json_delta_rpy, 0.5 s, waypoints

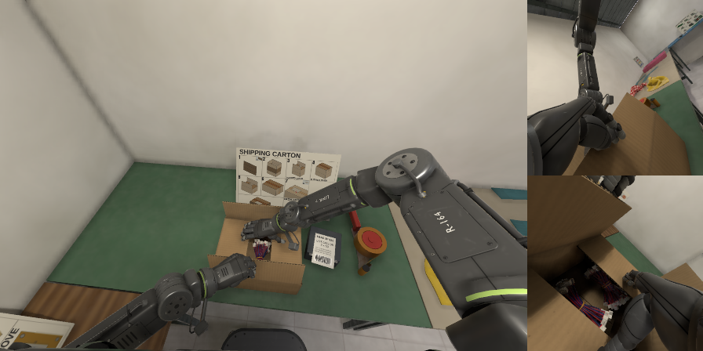R 420 9 903, -1 2 -100, 7 100 2, 81, tips 12 -31 89, 18 110 89, 3 110 91, -11 111 88, -26 105 69. L 286 38 998, 24 -44 -86, -42 75 -50, 0, tips 12 -48 100, 18 -37 103, 4 -40 104, -10 -42 102, -19 -40 90. Base. Camera 128 2 1586, 66 1 -75, 2 -100 0

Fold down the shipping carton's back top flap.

{"right": {"position": {"x": -0.7, "y": -0.4, "z": -2.0}, "rotation": {"roll": 0.1, "pitch": 0.3, "yaw": 0.0}, "thumb": {"thumb_x": 0.8, "thumb_y": 0.0, "thumb_z": -0.9}, "middle": {"middle_x": 0.4, "middle_y": -2.3, "middle_z": 1.7}, "ring": {"ring_x": 0.0, "ring_y": 0.1, "ring_z": -0.1}, "little": {"little_x": -0.4, "little_y": -0.1, "little_z": 0.3}}, "left": {"position": {"x": 50.2, "y": -3.7, "z": -24.6}, "rotation": {"roll": 2.8, "pitch": 1.2, "yaw": 0.1}, "thumb": {"thumb_x": 5.0, "thumb_y": -20.5, "thumb_z": -14.6}, "index": {"index_x": -2.5, "index_y": 13.9, "index_z": -7.9}, "middle": {"middle_x": 0.3, "middle_y": 8.4, "middle_z": -4.9}, "ring": {"ring_x": 0.0, "ring_y": -0.9, "ring_z": 0.0}, "little": {"little_x": -4.8, "little_y": -3.3, "little_z": 1.8}}}
